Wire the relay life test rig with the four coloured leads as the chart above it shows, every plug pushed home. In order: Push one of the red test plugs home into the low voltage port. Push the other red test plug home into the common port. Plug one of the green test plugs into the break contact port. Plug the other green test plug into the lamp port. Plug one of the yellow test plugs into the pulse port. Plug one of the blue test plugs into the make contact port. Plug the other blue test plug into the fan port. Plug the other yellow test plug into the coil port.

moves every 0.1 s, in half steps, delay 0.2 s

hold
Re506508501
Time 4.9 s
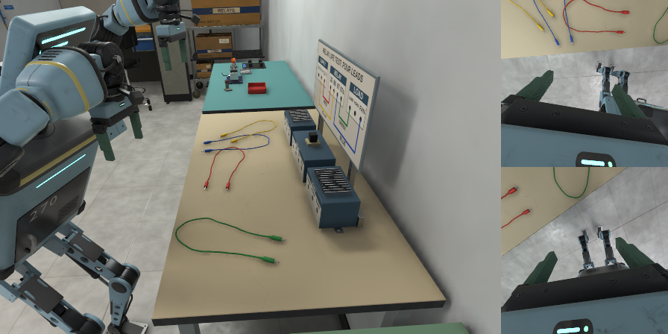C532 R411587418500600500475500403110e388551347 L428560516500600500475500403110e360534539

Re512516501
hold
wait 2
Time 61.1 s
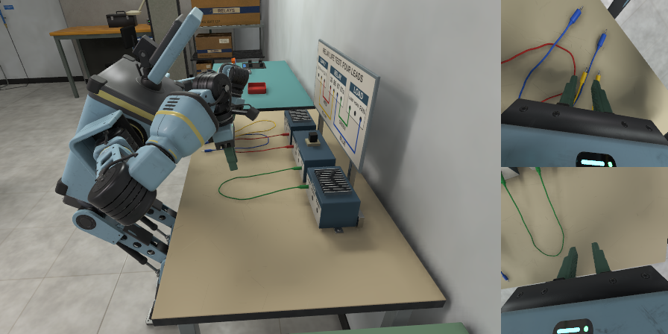C532 R479606424518598501506500400028e428586367 L462637561471594481444500583028e437607634

L500508500
hold
hold
L493506491500500500493
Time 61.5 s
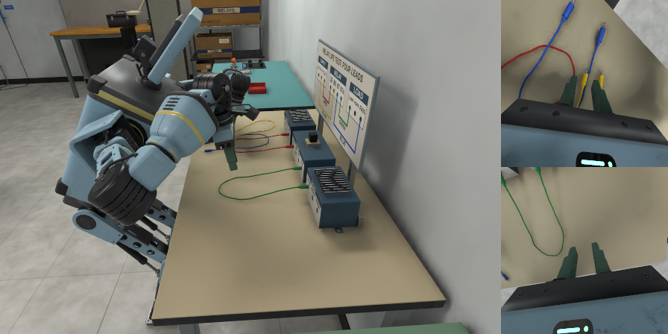C532 R479606424518598501506500400028e428586367 L462642561470594483450500586028e437609633

L484512480
L473520471500502500500
L465526468
L467528470500502498500
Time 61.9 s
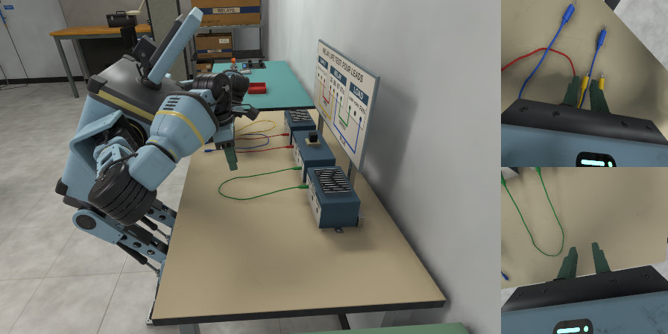C532 R479606424518598501506500400028e429586367 L460643559470594483450500586021e438610633

L474526477
L485526486
L493526495
L498520500
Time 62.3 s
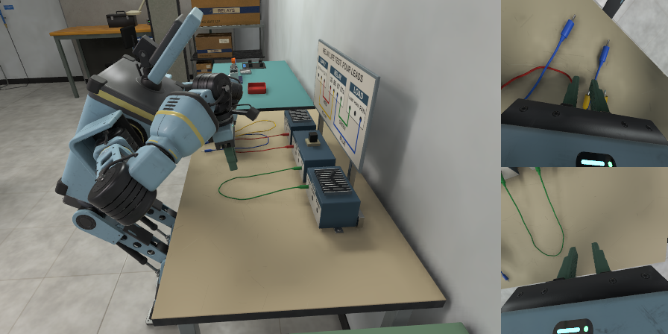C532 R479606424518598501506500400028e429586367 L453649553470594484451500587021e439613631

L500512502
L501506510e491494509
L502502520
L507502525
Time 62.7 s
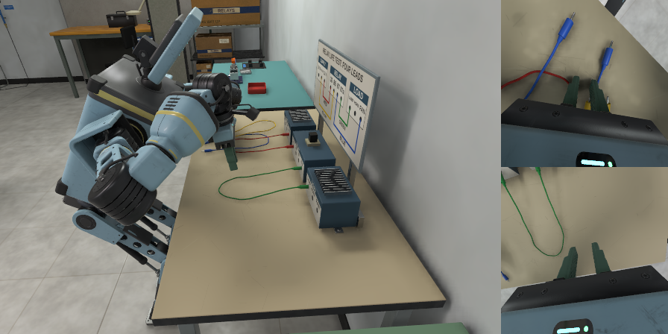C532 R479606424518598501506500400028e429585367 L452653552470594483451500587021e438616631

L513502526
L519502524
L524502521
L528502517
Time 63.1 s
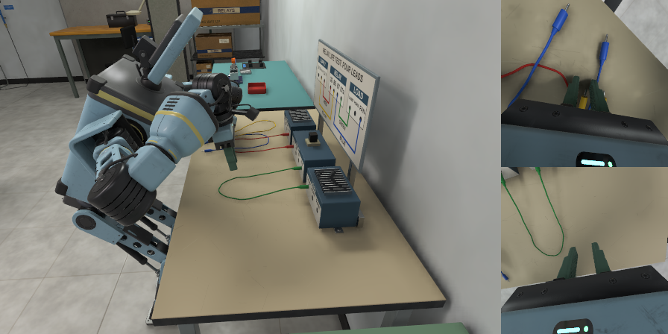C532 R479606424518598501506500400028e429586367 L454653556470594483451500587021e436614634

L530502518
L526502515
L521502512
L511502505500500500500
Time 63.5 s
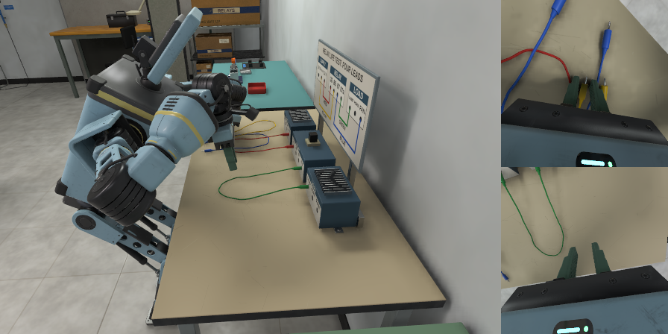C532 R479606424518598501506500400028e429586367 L458653560470594483451500587021e435614634

hold
hold
hold
L502502500500500500479
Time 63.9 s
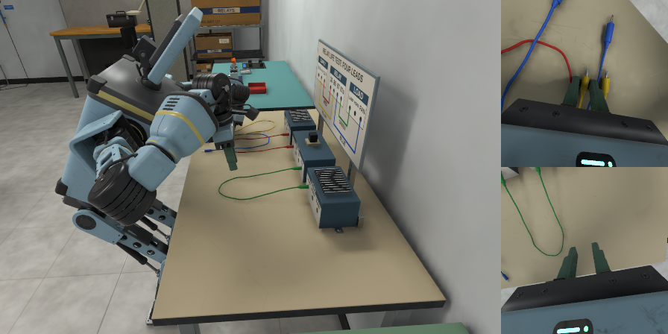C532 R479606424518598501506500400028e429586367 L461653561470594483451500587021e435614634

hold
L500504500
hold
hold
hold
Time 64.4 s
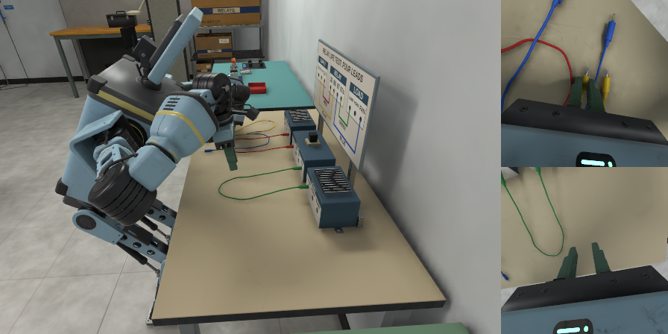C532 R479606424518598501506500400028e429586367 L461653561470594483451500587011e435614634

hold
L498490500
L500476498500498500500
L505460493500490500500
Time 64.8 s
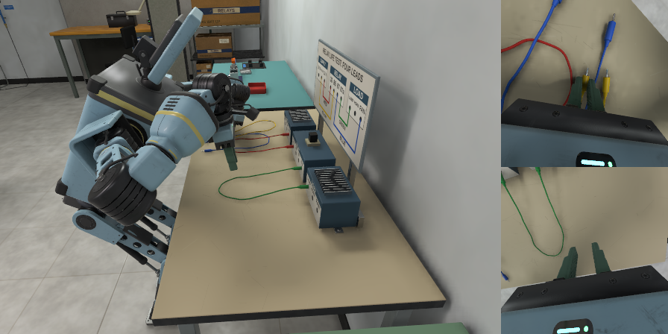C532 R479606424518598501506500400028e429586367 L461653561470594483451500587011e435614634

L510454485500476500500
L523454470500450500500e513476493
L541458460500428500500e515476492
L555466458500414500500e513482493
